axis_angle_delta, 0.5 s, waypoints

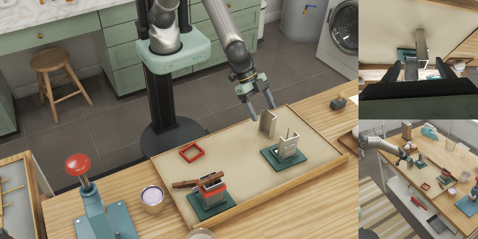R 701 81 111, 58 16 -80, -25 97 1, 80. Base. Camera 1377 -509 898, -68 28 -68, 43 90 -6

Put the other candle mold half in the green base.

position: -1.1 -0.4 1.1; rotation: 0.01 0.18 -0.98 36.2
base: 0.0 -0.1 0.0
